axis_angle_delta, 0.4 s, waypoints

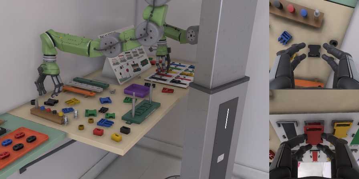R 457 -263 47, -15 -6 -99, 37 -93 0, 28, tips 18 -22 146, 18 22 146, -18 14 144, -18 -14 144. L 480 492 63, -8 13 -99, 84 54 0, 47, tips 19 32 147, 18 -32 147, -18 -32 147, -18 32 146. Base. Camera -838 1125 657, 69 -62 -37, -65 -76 4

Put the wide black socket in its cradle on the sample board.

right position: 0.3 -0.1 -1.7; rotation: -0.06 0.08 -1.00 0.5; gripper: 1.3; thumb: 0.0 0.6 -0.2; index: 0.0 -0.8 -0.3; middle: 0.0 -0.1 0.0; ring: 0.0 -0.1 0.0
left position: 0.3 0.0 -3.5; rotation: -0.11 0.18 -0.98 0.5; gripper: 4.7; thumb: 0.0 -0.1 0.0; index: 0.0 0.1 0.0; middle: 0.0 0.1 0.0; ring: 0.0 0.0 0.0
base: 0.0 0.0 0.0
